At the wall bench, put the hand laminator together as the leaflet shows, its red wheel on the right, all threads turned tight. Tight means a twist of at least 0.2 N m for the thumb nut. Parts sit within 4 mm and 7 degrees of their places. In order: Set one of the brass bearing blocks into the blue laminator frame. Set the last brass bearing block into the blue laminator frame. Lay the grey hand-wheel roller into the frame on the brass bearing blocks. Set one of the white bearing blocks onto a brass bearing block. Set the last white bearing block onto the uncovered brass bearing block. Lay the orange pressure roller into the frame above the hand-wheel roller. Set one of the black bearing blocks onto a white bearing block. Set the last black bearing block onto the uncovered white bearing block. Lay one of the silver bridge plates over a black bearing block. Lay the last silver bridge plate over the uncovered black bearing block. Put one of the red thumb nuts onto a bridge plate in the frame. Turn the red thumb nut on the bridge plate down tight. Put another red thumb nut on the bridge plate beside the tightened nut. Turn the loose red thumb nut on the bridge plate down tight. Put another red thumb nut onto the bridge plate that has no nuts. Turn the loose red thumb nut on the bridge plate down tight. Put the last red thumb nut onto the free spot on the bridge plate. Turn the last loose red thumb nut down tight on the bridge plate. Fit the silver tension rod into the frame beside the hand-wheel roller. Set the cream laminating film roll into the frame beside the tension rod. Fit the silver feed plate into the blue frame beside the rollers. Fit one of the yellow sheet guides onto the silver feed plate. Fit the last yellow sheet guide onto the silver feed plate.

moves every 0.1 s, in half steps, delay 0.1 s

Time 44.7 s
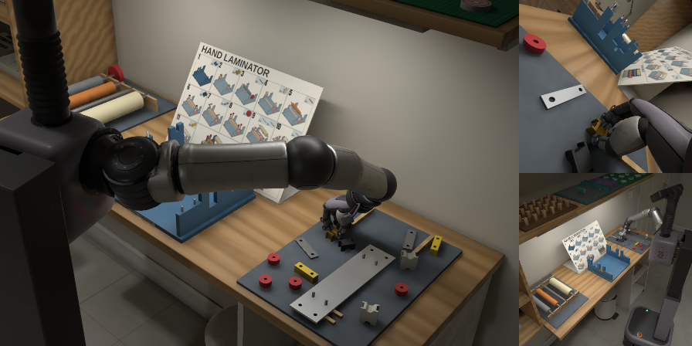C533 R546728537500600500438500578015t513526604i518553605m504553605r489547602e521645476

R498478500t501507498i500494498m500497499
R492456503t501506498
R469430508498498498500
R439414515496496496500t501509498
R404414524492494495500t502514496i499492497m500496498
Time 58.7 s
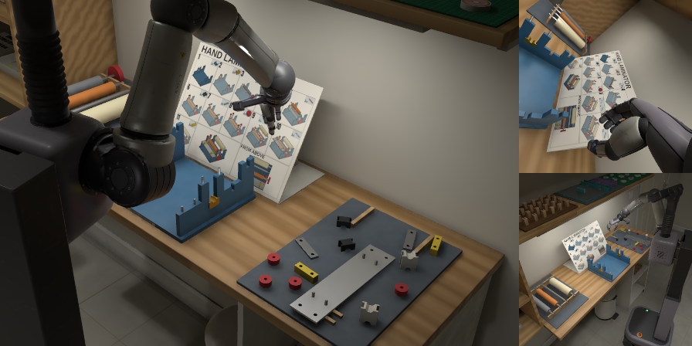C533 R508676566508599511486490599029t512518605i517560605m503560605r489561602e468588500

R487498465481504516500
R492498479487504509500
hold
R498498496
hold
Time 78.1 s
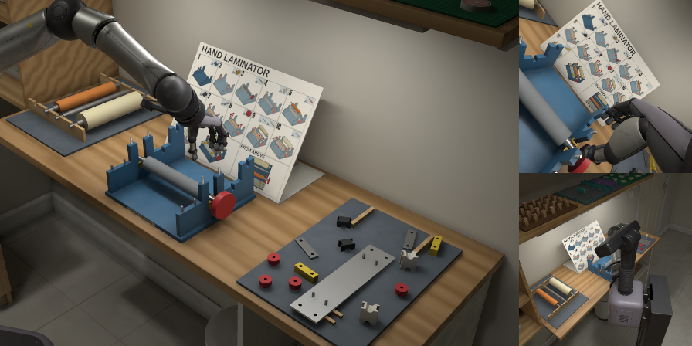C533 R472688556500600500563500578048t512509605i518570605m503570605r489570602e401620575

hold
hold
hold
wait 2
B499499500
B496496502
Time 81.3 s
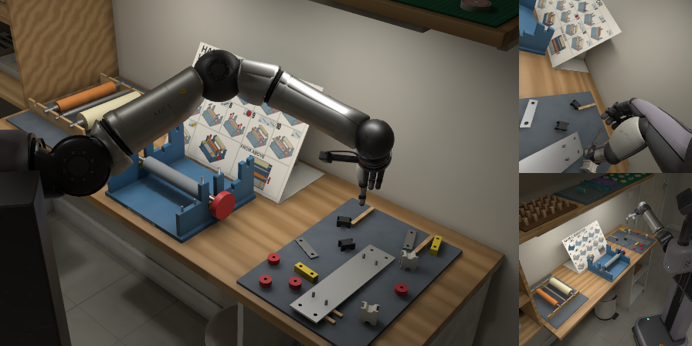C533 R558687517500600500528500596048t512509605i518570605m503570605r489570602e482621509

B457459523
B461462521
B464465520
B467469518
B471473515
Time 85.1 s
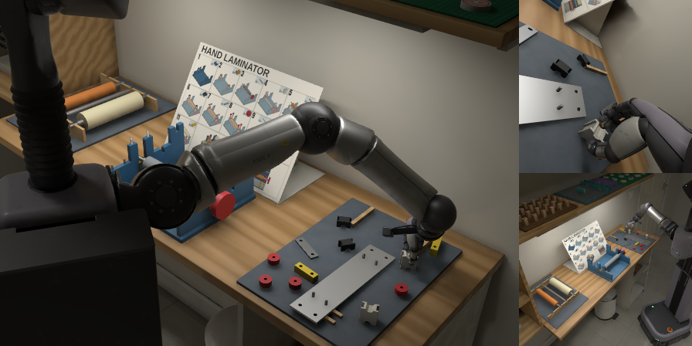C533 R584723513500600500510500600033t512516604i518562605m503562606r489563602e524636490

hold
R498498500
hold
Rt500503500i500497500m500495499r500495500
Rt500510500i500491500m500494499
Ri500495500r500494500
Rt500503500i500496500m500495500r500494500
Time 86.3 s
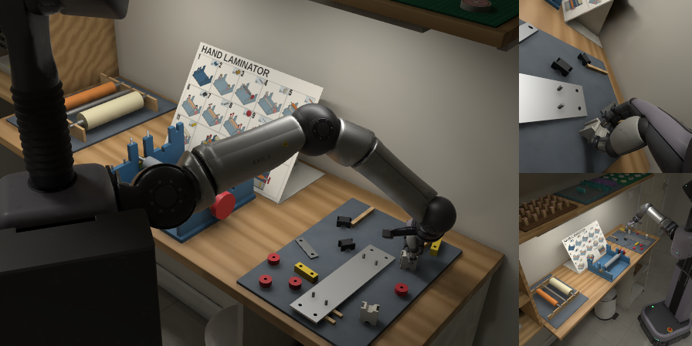C533 R584724513500600501510500600016t512526604i518554605m503555605r489553602e524637490

Rt504529486i499480492m501489496r500498500
Rt503526488i499481493m501490496
Rt503524489i499483494m501491496
Rt502520492i499486495m500492497
Rt502516494i498488496m500494498
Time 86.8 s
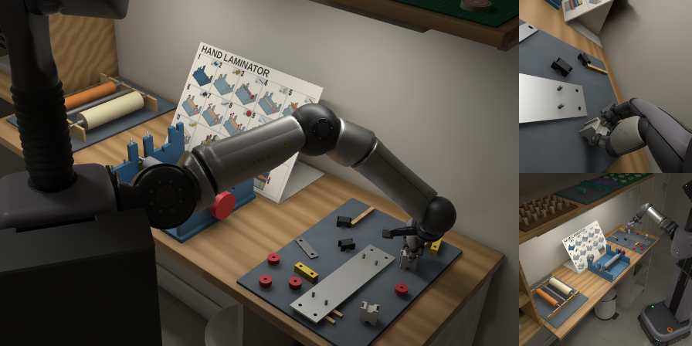C533 R584724513500600501510499600014t512528603i519554605m504555605r489550602e524637490

Rt502513496i498490497m500495498
R498494500t501510497i498492498
R498476500t501509497
R494452500m500496499
R481420510498498498500t501511497
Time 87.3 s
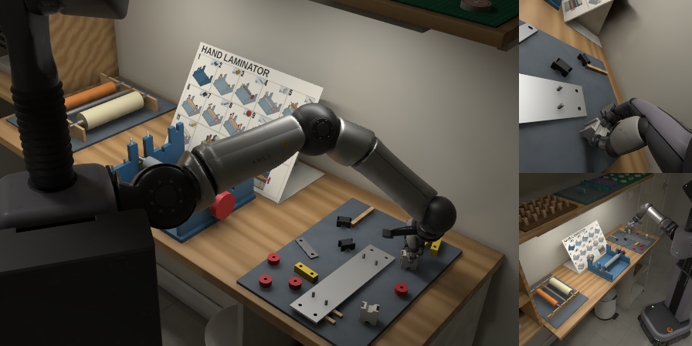C533 R584723513500600501510499600015t512526604i517554605m504554605r489550602e524637490

R459398519498494498500t502514496i500490497m500495499
R427402540496488500500t502516495m500495498e437412537
R398422556494482500500i500489497m500494498r500499500e427412540
R375448568494478500500t501515495
R365462575494476500500
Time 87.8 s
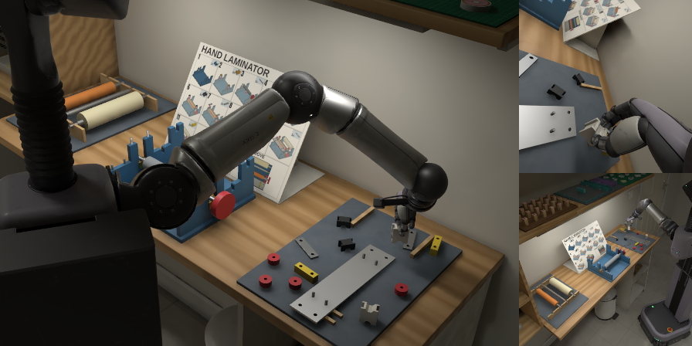C533 R575707517500600499505501600015t512527604i518554605m504554605r489549602e515623496

R361470575494476500500t501513496i499491497m500495498
R360472577494476500500t501512497
R359472575492476501500t501511497i500492497m500496498e404450532
R359472575492476501500t501510497i500493498m500496499e404456526
R359474575492476501500t501510497i500494498m500497499
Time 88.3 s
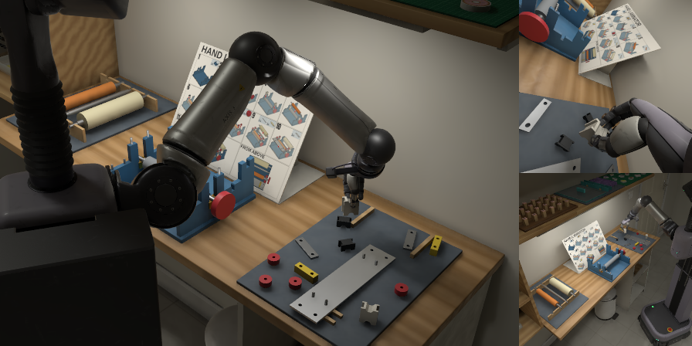C533 R550701532501600495490505599015t512526604i517553605m503554605r489549602e496610504

R359474575494476500500
R359474575494476498500
R359472575494476498500t501509498
R359472575494476498500t501510497
R359472575494476498500
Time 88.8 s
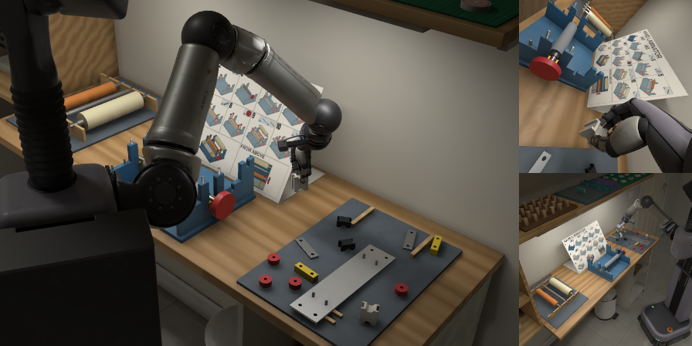C533 R523696547503600491474510596016t512526604i518553605m503554605r489549602e476604508

R359474575494476498500e406496503
R359474575496476498500
R359472575496476498500t501511497i500493498
R359472573496478498500
R359472575494478498500
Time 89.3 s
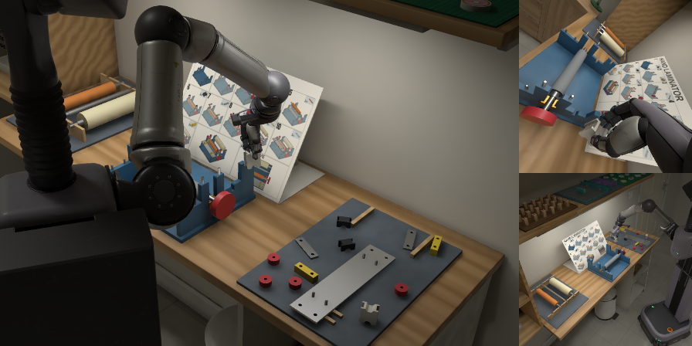C533 R496690562506599487459514590016t512526604i518553605m503554605r489549602e457603509

R359472575494476498500
R359474575494476498500
R359474573496476498500
R359472573496476496500
R359472573496476496500
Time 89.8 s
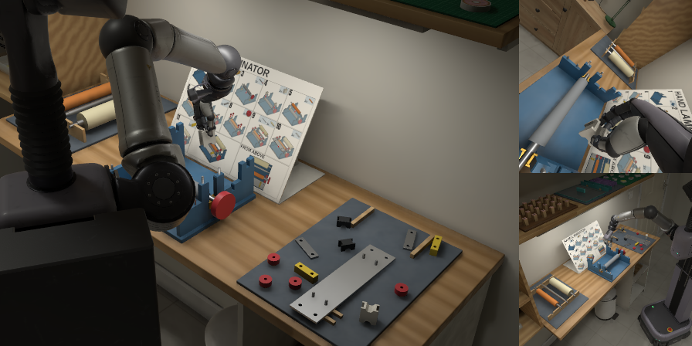C533 R470685577510598485446518582016t512526604i518553605m503554605r489549602e442608510

R359472573496476496500
R361474573496476496500
R363482571498478496500
R371492566498478498500
R394518552498482498500
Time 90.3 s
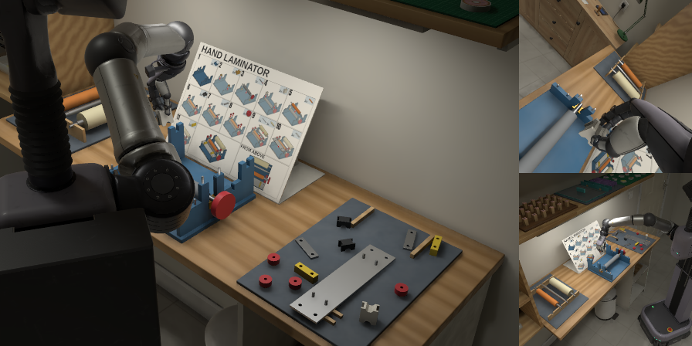C533 R443680592516597483434523571016t512526604i518553605m503554605r489549602e435618515

R423542538
R456558522500492500500
R479558510
R492542501
R496522498
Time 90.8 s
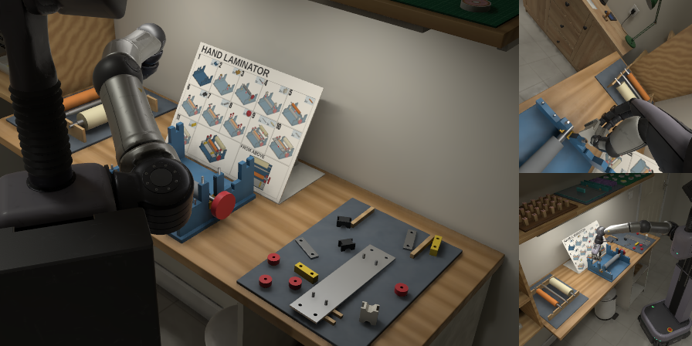C533 R429688600518597483428525565016t512526604i518553605m503554605r489549602e436630521

hold
hold
hold
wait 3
R502496496
hold
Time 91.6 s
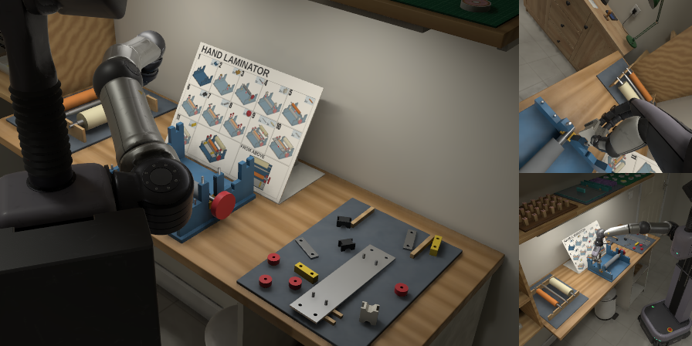C533 R428691600518597484428524565016t512526604i518553605m503554605r489549602e436632521

hold
R500498496
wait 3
Rr500509499
Rr501509500
Rr501510500
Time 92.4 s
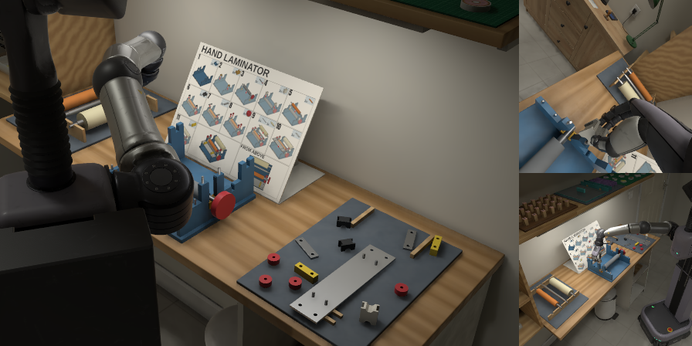C533 R429691600518597484428524565016t512526604i518553605m503554605r489550602e436631521

Rr500512500
Rr499511500
hold
hold
hold
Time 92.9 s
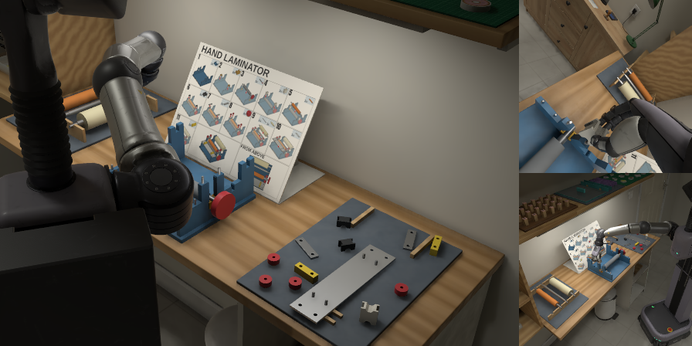C533 R429691600518597484428524565016t512526604i518553605m503554605r489567602e436631521

hold
R495498488496502500500
R492498481494504500500
R492506479494504502500
R495514484
R495522490
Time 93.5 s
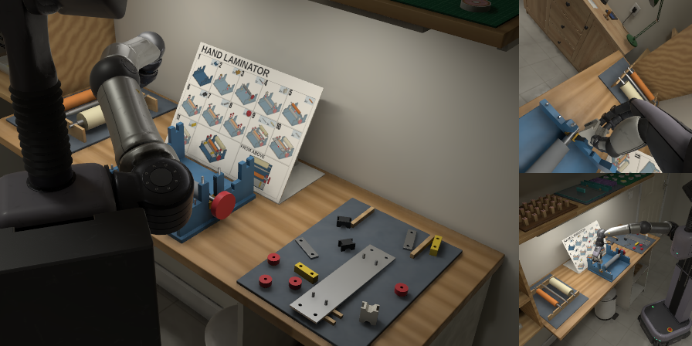C533 R428691598517597481429525566016t512526604i518553605m503554605r489568602e435631520

R498524496
R498522496
R500518498
R500512496
R500508496
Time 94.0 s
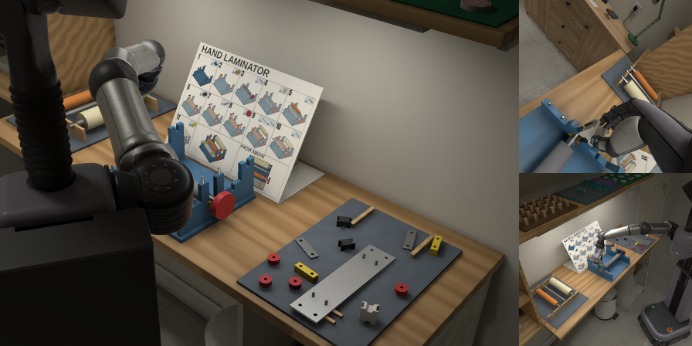C533 R428696598516597480429525566016t512526604i518553605m503554605r489568602e434632520

R502504496
R502502494
R506500494498500504500
R508498493499500510500
R510498495498500520500e529488508
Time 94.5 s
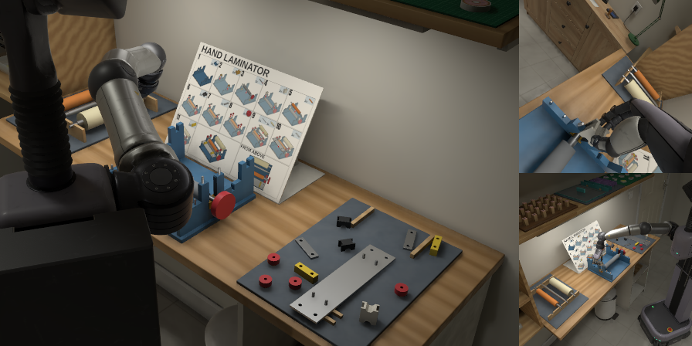C533 R428697597516597480429525566016t512526604i518553605m503554605r489568602e434632520

R512498495498502528500e537484509
R512498497500502530500
R510500497502502526500
R508498499504502520500
R504498500505502512500
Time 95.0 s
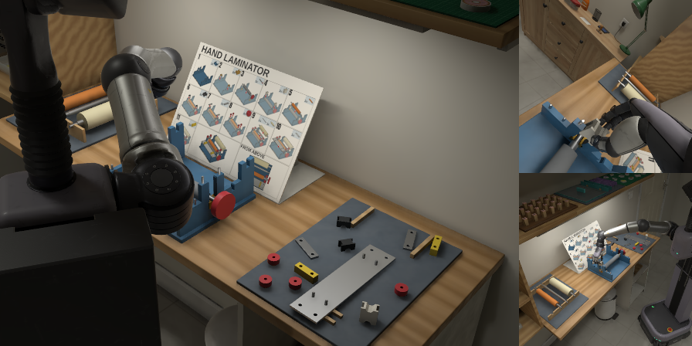C533 R430697597499598480426513566016t512526604i518553605m503554605r489568602e440630522

R500500496510500503500
R497500492516500495500
R495502488519500490500
R493502489521500488500
R495504488517500491500
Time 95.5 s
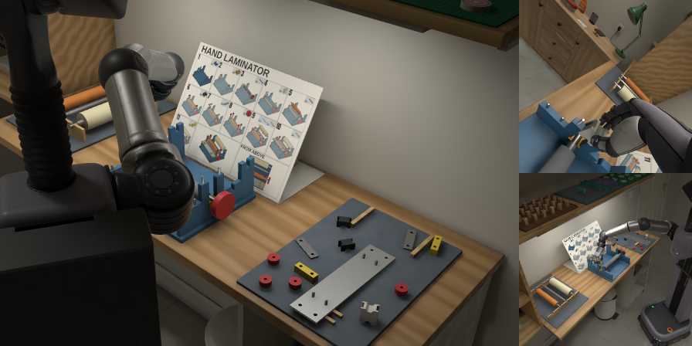C533 R430698597498599488426507567016t512526604i518553605m503554605r489568602e439627521

R495506492
hold
hold
hold
hold
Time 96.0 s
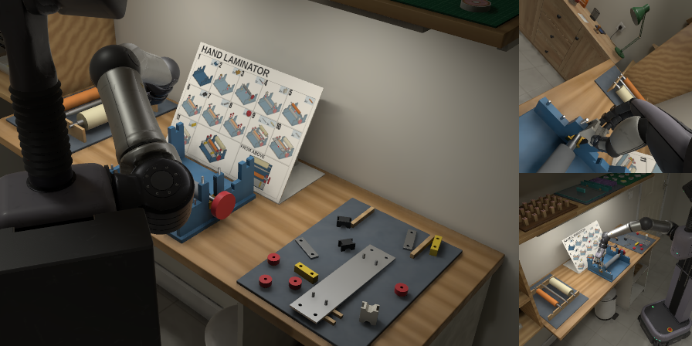C533 R429699596502600494427505568016t512526604i518553605m503554605r489568602e436624518

R500512496502500502500
R500526496502500504500
R502540496504500506500
R500546496
R500546496
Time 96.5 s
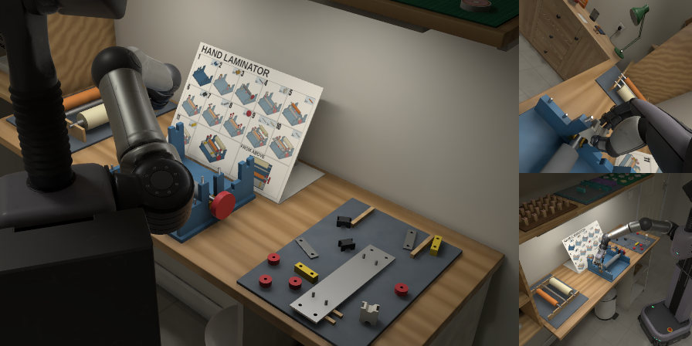C533 R430703596500600496426503568016t512526604i518553605m503554605r489568602e436625519

R500542498
R500528498
hold
hold
hold
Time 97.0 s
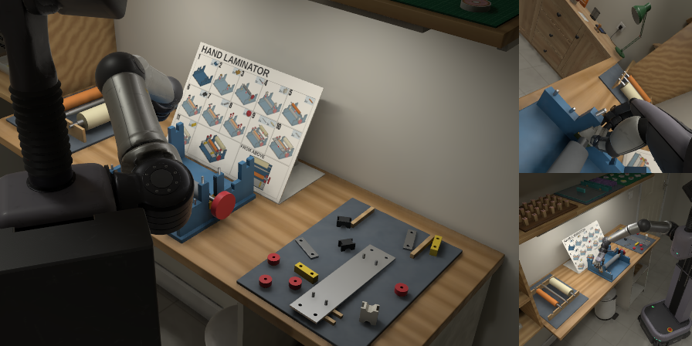C533 R430709596499600496426502568016t512526604i518553605m503554605r489568602e437629521

R498500498t501508498i500495499m500498499
Rt500503500i500498500m500499500
Rt500499500i500501500m500501500r500501500
Rt500498500i500502500m500502500r500503500
Rt500497500i500504500m500504500r500504500
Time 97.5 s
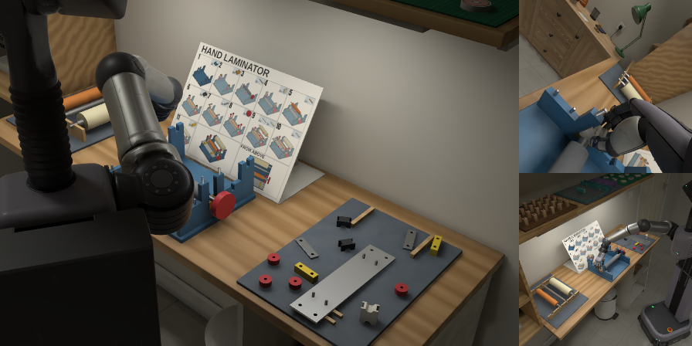C533 R430709596499600496426502568018t512524605i518554606m503555605r489568602e437629521

Rt500496500i500505500m500505500r500505500
Rt500495500i500505500r500502500
Rt501496500m500503500r500499500
Rr500496500
Rr500494500
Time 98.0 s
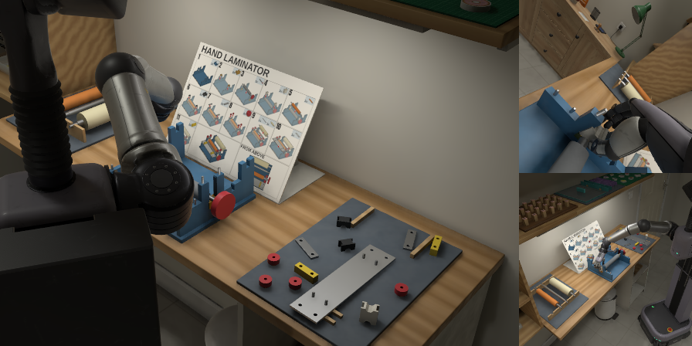C533 R429710596499600496426502568029t512519605i518560606m503560605r489572602e437629521

Rr500493500
Rr500493500
Rr500494500
hold
hold
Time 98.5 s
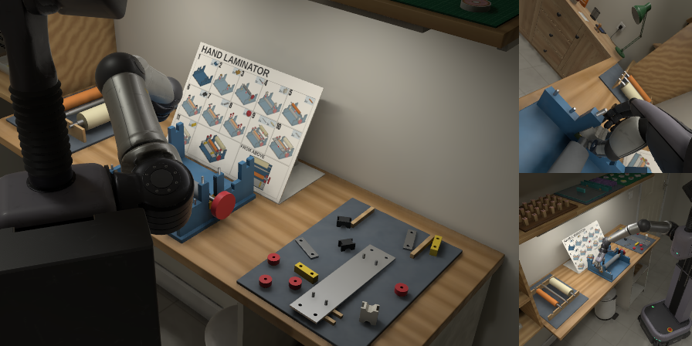C533 R430710596499600496426502568030t513518605i518560606m503561605r489562602e437629521

hold
R500476498
R498450498
R498410498
R500380494
R509358487500504500500
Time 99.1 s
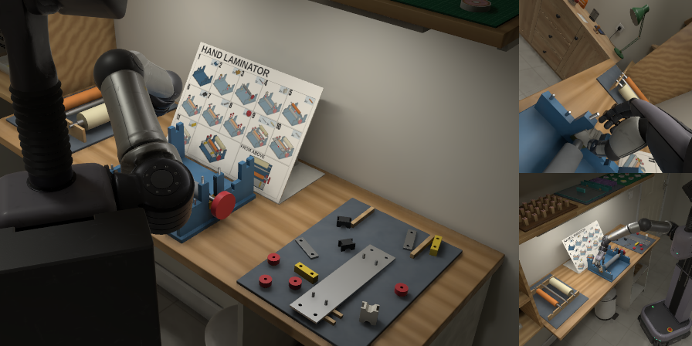C533 R429704596499600496426502568030t513518605i518560606m503561605r489561602e437626519

R524358472500506500500
R554390446500514500500e501414442
R580434420500520500500
R601474400500526500500e517416434
R612498391500528498500e535418437
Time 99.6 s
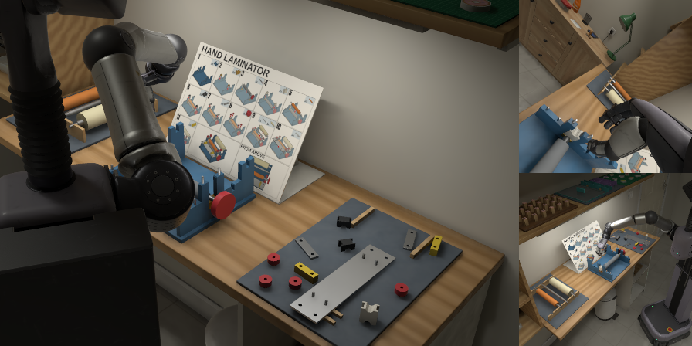C533 R436681590499600497431501572030t513518605i518560606m503561605r489561602e436611510

R614510387500528498500
R615514385500528498500
R613516385500528498500
R613516385500528498500
R613516385500528498500e533468465
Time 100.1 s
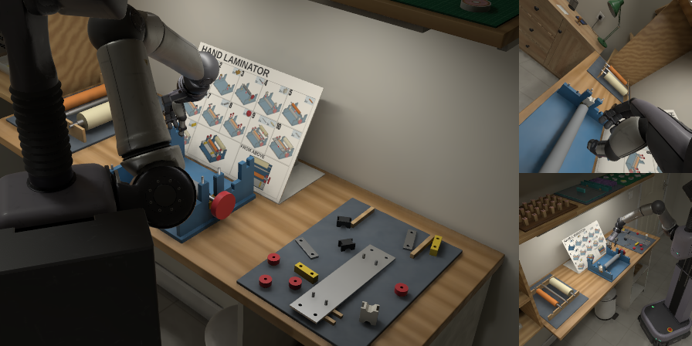C533 R458682569498600498445501584030t513518605i518560606m503561605r489561602e443597499

R614516387500528498500
R614516387500528500500
R612516387500528500500e543482483
R612516387500530500500e530494502
R612516387500530498500e531502512
